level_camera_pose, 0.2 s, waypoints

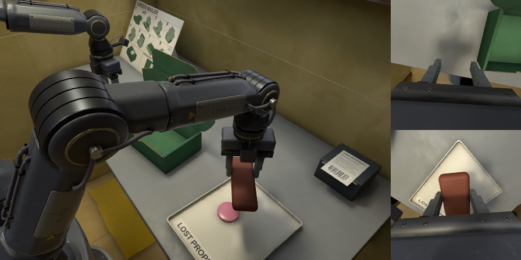R 108 490 423, 0 100 0, 100 0 -8, 55. L -294 480 786, 0 100 0, 71 0 -71, 59. Base. Camera 623, -1 65 76, 100 1 0
R527622356500600500600500492055 L427620446500600500571500429059 B500500500

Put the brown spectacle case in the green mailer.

R520622362500600500598500519052 L426620446500600500571500429059
